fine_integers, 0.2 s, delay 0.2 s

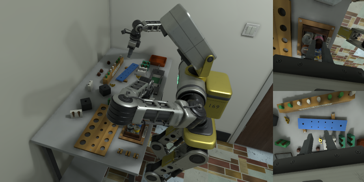R 438 -361 171, 21 0 -98, 0 -100 0, 32. L 263 93 86, 2 0 -100, -100 7 -2, 17. Base. Camera 179 792 833, 13 -76 -64, -97 -22 6
43803,-36051,17126,-31227,26,-3284,3227,26305,9336,8575,-21333,22890,-140,1735,0,0,0

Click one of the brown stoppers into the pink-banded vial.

43812,-36042,17096,-31228,22,-3283,3227,26032,9474,8791,-21420,22982,30,8,-2,4,-2
